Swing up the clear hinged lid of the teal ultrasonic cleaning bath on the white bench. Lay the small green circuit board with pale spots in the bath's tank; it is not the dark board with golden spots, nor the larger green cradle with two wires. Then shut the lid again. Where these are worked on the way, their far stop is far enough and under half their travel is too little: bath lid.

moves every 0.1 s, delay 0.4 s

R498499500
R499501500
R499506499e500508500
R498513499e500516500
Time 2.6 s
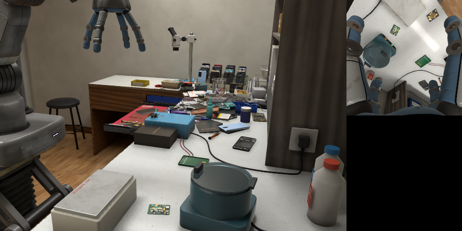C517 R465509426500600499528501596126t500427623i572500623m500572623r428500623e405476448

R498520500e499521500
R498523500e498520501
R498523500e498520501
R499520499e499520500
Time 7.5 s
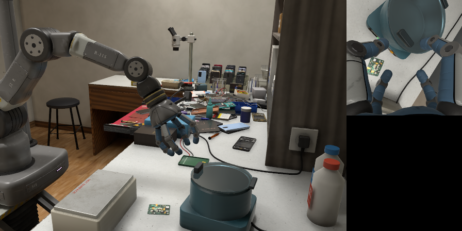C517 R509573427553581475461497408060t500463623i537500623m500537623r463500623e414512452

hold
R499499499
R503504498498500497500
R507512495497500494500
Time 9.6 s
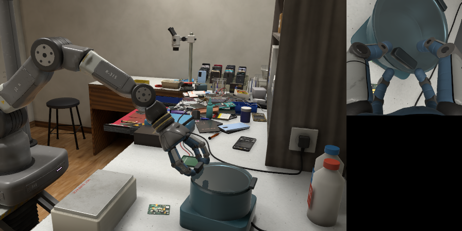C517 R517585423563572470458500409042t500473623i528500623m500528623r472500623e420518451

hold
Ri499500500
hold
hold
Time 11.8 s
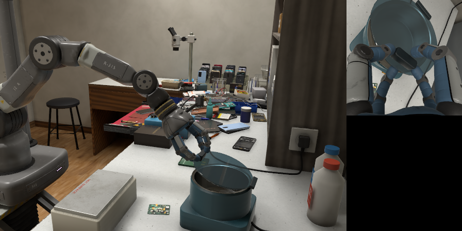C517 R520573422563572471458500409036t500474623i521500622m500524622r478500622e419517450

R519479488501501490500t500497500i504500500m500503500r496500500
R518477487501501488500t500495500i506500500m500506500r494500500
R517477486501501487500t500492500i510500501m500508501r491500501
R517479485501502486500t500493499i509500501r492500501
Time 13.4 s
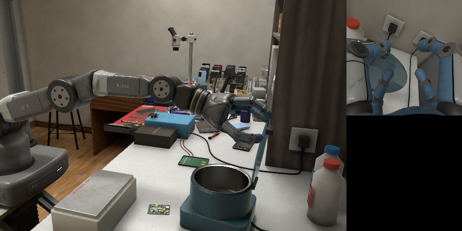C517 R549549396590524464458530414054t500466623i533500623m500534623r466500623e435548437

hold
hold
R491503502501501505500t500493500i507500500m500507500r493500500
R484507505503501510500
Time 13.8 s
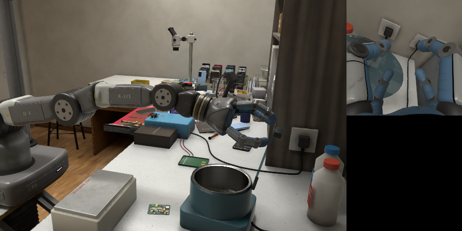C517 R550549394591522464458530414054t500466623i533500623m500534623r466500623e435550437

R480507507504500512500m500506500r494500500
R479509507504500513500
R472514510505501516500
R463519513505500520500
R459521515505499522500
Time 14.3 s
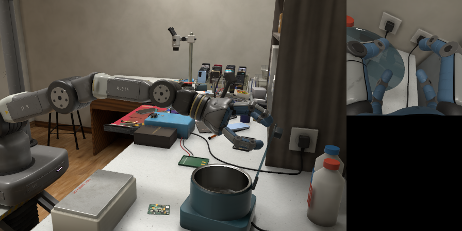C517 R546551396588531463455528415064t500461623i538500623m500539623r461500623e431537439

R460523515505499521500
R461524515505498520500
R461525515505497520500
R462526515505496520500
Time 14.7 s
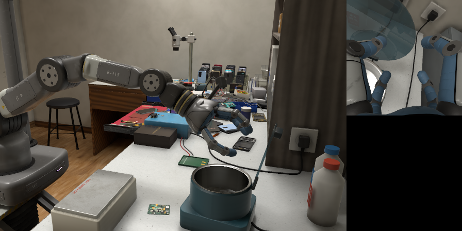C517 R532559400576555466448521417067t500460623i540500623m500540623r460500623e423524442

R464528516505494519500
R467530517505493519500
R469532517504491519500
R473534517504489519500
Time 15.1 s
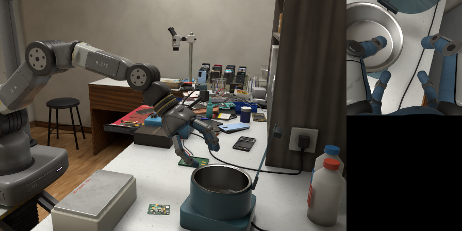C517 R515571407557577473446510416067t500460623i540500623m500540623r460500623e418518444

R478536516504487520500
R484536515505484519500
R488534514505483517500
R491535514505483516500
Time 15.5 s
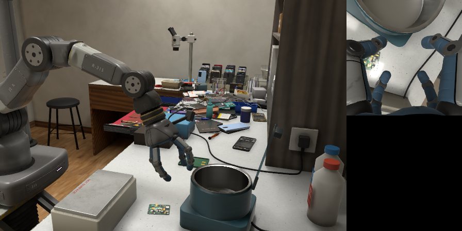C517 R500586414535592483456500410067t500460623i540500623m500540623r460500623e418518444

R494533513505484514500
R497520508504490509500
hold
hold
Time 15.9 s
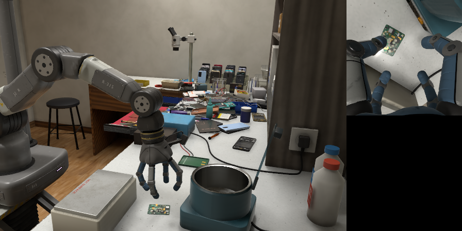C517 R493602421510599494479497402067t500460623i540500623m500540623r460500623e426527443

R499498499500500499500
R499499499
hold
R499500500500500500500
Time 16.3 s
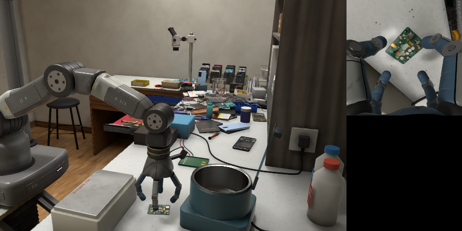C517 R492610424499600499491499400067t500460623i540500623m500540623r460500623e430533443

R500508500500497501500
R501515499500495501500
R501514499
R500509500
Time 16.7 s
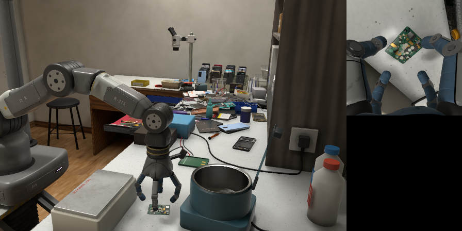C517 R492610424500600499492499400067t500460623i540500623m500540623r460500623e430533442

R499506500
R499503500
R499501499
Ri501500501
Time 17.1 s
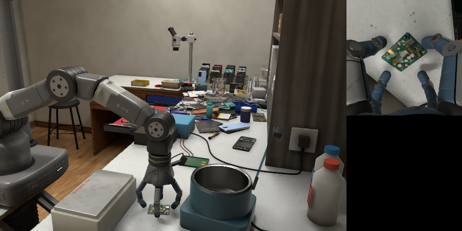C517 R493616424499600499496499400067t500460623i540500623m500540623r460500623e431536442

hold
Ri502500501
Rt500505500i496500501m500495500r505500500
R498501500i496500501
Rt500505500i495500500r505500500
Rt500505500i495500500m500495500r505500500
Rt500505500m500495500r505500500
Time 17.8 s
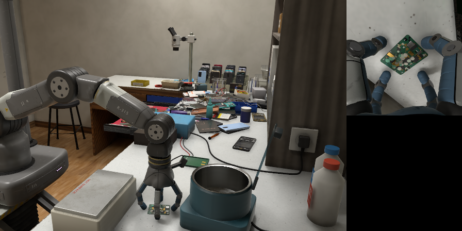C517 R493617424499600499496499400067t500460623i539500623m500540623r460500623e432537442

Rt500505500i495500500m500495500r505500500
Rt500505500i501500500m500495500r505500500
Rt500505500i501500500m500495500r505500500
Rt500505500m500495500r505500500
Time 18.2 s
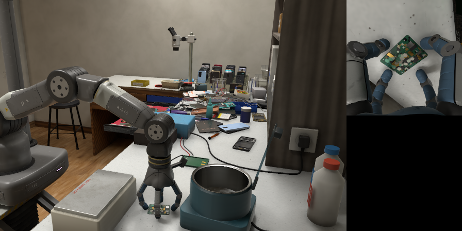C517 R493617424500600499496499400055t500466623i537500623m500535623r465500623e432537442

Rt500505500m500495500r505500500
Rt500505500m500495500r505500500
Rt500505500m500495500r505500500
Rt500505500m500495500r505500500
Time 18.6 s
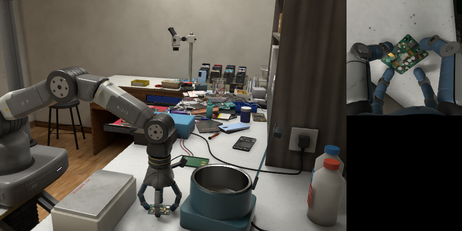C517 R493617424499600499496499400043t500472623i537500623m500529623r470500623e432537442

Rt500505500m500495500r505500500
Rt500505500m500495500r501500500
Rt500503499i497500500m500496499r504500499
Rr504500498
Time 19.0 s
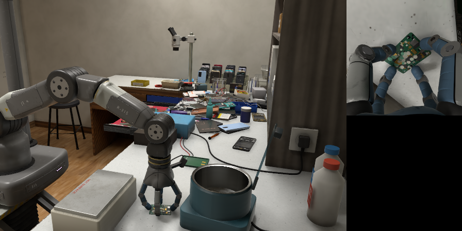C517 R493616424499600499496499400033t500477623i537500623m500524623r475500623e432537442

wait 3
R499498499
R499495499
R499491500
R498486500
R498483500
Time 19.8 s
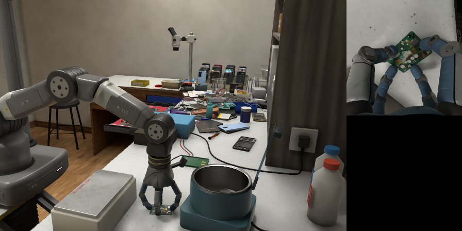C517 R493616424499600499496499400031t500478624i537500623m500523624r476500623e432537442

R499482499
R500488500
hold
hold
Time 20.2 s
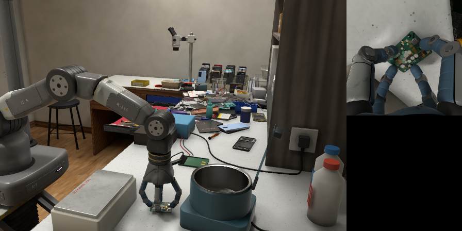C517 R493612424499600499496499400031t500478624i537500623m500523624r476500623e430534442

hold
R500489500499492497500i496500499m500495498
R502480501498485494500t500504498i495500499r505500498
R503476503498483493500
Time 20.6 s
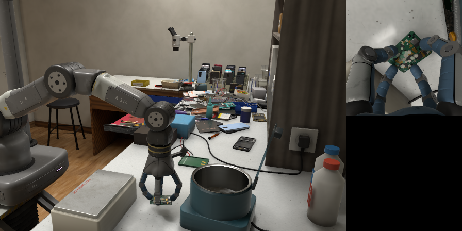C517 R493609424499600499496499400031t500478624i537500623m500523624r476500623e430534443

R504476503498483493500
R506474502497484492500
R509471501496485491500
R514465499496486490500
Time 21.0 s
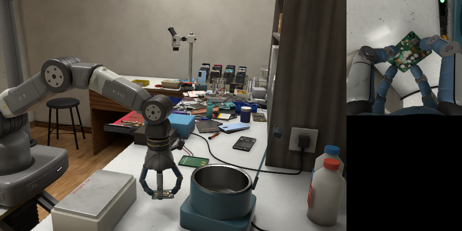C517 R494602425506600497514497401031t500478623i537500623m500523624r476500623e427528444

R520462498495489488500
R527464495496497486500
R532470493498504486500
R533479491500509487500
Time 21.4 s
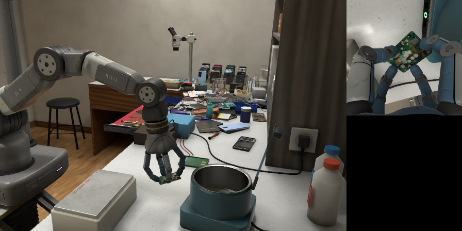C517 R499589425520598495535488407031t500478623i537500623m500523624r476500623e423522446

R530487490502513488500
R527493490504515489500
R524498491505515490500
R521502492505515491500
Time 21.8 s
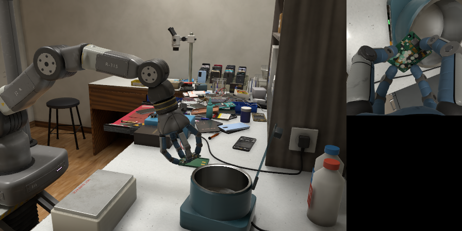C517 R513576423539592491529478407031t500478623i537500623m500523624r476500623e425524445

R518505492506515491500
R516507493507514491500
R515509493507514491500
R514511493507514491500
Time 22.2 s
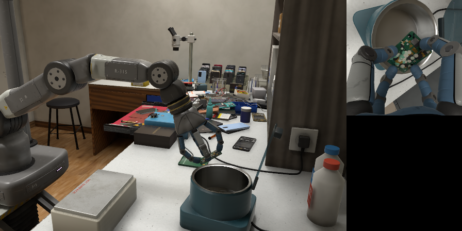C517 R525575419549586487504483402031t500478623i537500623m500523624r476500623e431534444

R512511494507513492500
R507506496505508495500
hold
hold
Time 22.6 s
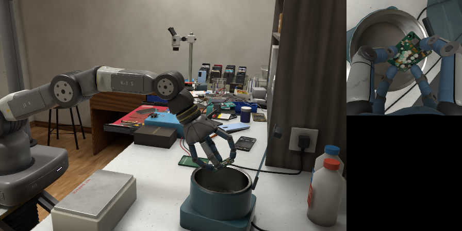C517 R532580416557580484481495402031t500478623i537500623m500523624r476500623e434541443

hold
hold
hold
R498499500
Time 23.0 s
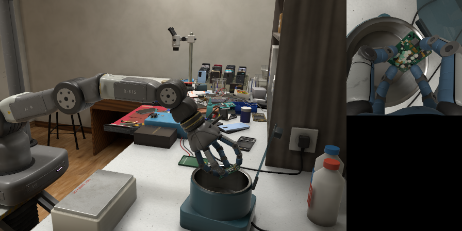C517 R534582415560579484474500404031t500478623i537500623m500523624r476500623e435544442

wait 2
R502510499500500499500
R505522497
R505526497
R504524498
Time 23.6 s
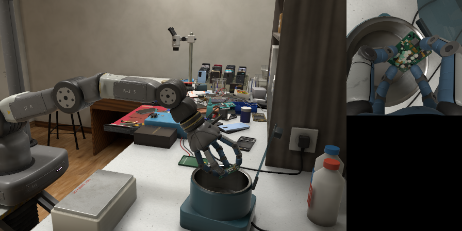C517 R534582415560579484474500403031t500478623i537500623m500523624r476500623e435544442

R502520499
R500518499
R499514500
R499511500
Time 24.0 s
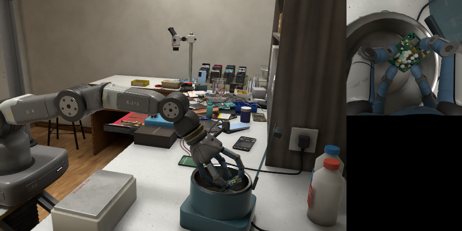C517 R537592415560578484474500403031t500478623i537500623m500523624r476500623e437551442

R499504500
hold
hold
Rt500503499
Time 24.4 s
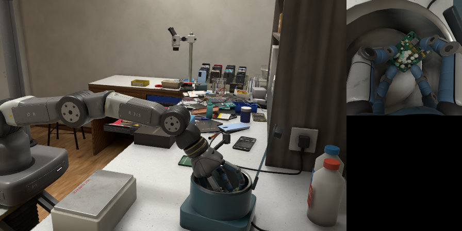C517 R538599415560578484474500403031t500478623i537500623m500523624r476500623e437553441

Rt500500499i496500499m500499498r502500499
Rt500493500i497500500m500506500r495500500
Rt500488500m500511500r490500500
Rt500488500r489500500
Rm500508500r489500501
Rt500497500r489500501
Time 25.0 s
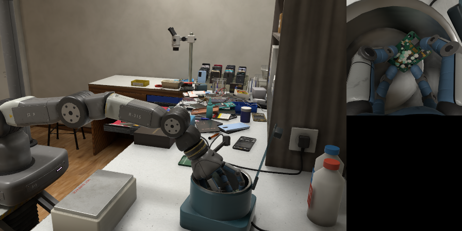C517 R538600415560578484474500403031t500478623i537500623m500523623r476500623e437553441

Rr489500502
Rr488500502
Rr488500502
Rr487500502
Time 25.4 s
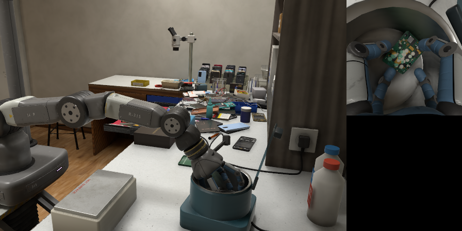C517 R538599415560578484474500403054t500466623i534500623m500533623r471500622e437553441

Rr486500502
Rr486500502
R498502500500500501500r485500502
hold
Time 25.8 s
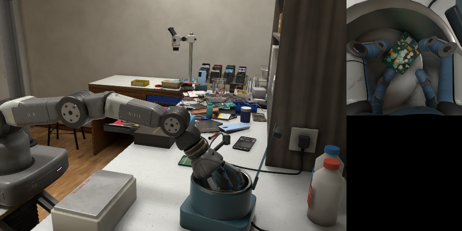C517 R538599415560578484474500403055t500465623i534500623m500535623r470500622e437553441

Rr484500502
R499497500
R498488500500500499500r484500502
R496477500t500495500i506500500m500505500r481500501
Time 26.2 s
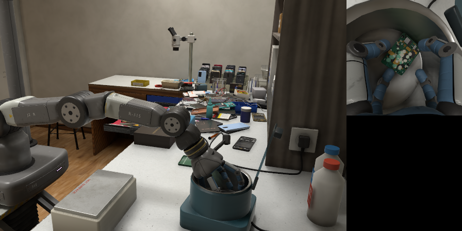C517 R537599415560578484474500403055t500465623i534500623m500535623r468500622e437554441

R494465501r490500500
R493465498502502498500i505500500r503500499
R495474492505504494500r510500499
R497482487508505491500
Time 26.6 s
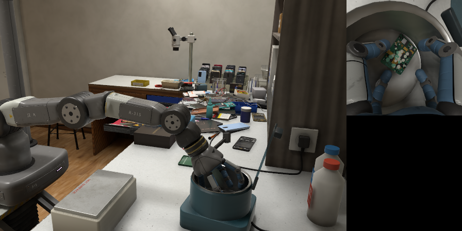C517 R537596415560578484474500403056t500465623i534500623m500535623r456500624e436550442

R498487485510506489500r506500500
R498489484510506487500
R498490483510506487500
R499491483511506488500
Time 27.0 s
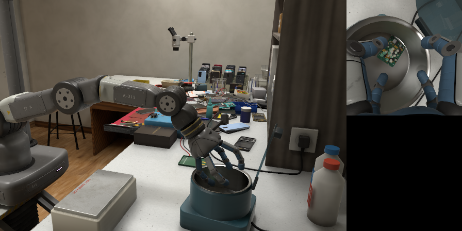C517 R536583413564575485470507405065t500461623i539500623m500539623r456500623e433541440

R500492484511506488500
R500491484510506488500
R500491484510505488500
R501492484511505487500
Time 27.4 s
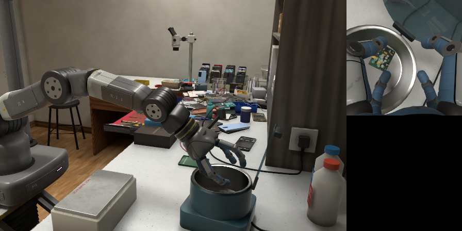C517 R536578406576564490465528410065t500461623i539500623m500539623r460500623e429536436

R501493484511505487500
R502493484511505487500
R503494485511504487500
R504494485510503486500
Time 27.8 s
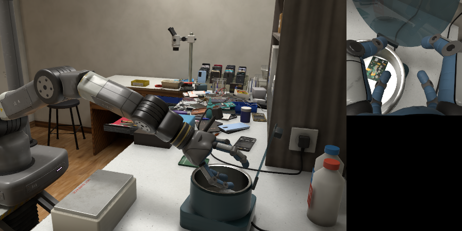C517 R537575399586551493465548420065t500461623i539500623m500539623r460500623e427536432

R504494485510503485500
R503494489507502489500
R501496494503501494500
hold
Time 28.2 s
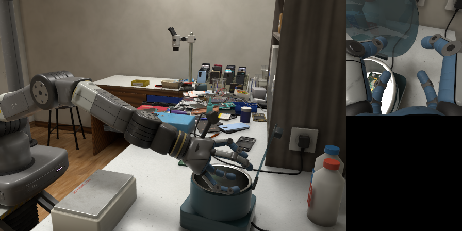C517 R539572392594535495472567432065t500461623i539500623m500539623r460500623e427540427

hold
hold
hold
R510502506507500497500
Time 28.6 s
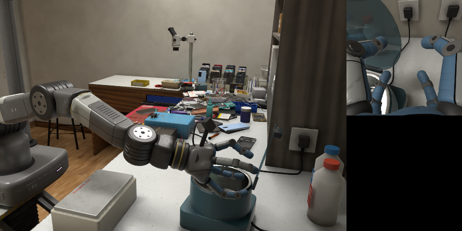C517 R540570388597522495480576438065t500461623i539500623m500539623r460500623e427543425

R520504511513500493500
R520504512512499492500
R515500512508498492500
R509496511502497493500
R503495509496496495500
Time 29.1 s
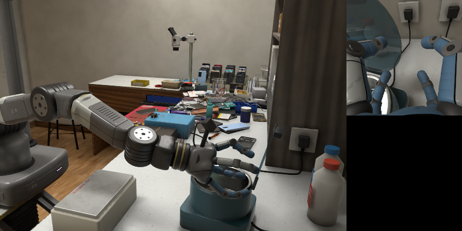C517 R543571390598520497482581444065t500461623i539500623m500539623r460500623e430551426

R499494506490495498500
R496493504485494499500
R494493502483493499500
R494493502482494500500
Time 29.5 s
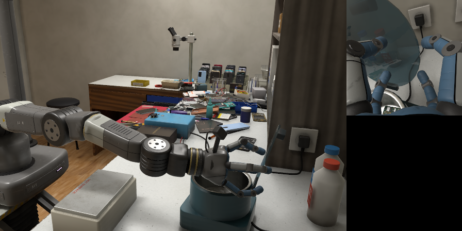C517 R550571395600510502492586450065t500461623i539500623m500539623r460500623e432563427

R494494502483495501500
R494494502483495501500
R494495502483494501500
R494494503482494502500e497493499
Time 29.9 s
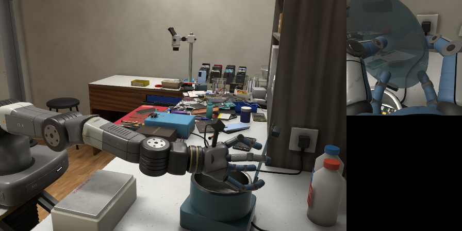C517 R548569397599509509499573432065t500461623i540500623m500539623r460500623e432564425

R494495503483495502500
R494495503483495502500
R494496503483495502500e500499498
R494496503483495502500e499497498
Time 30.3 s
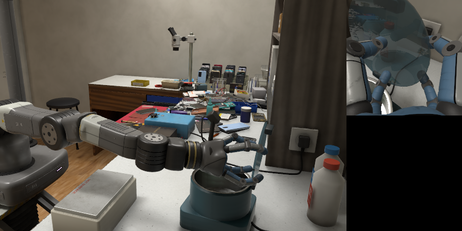C517 R546567398598513514505552415065t500461623i540500623m500539623r460500623e431561424

R494497502483494503500e498494501
R494495503483494503500e499492500
R493498502483494504500e498491502
R492501503483494505500e498489502
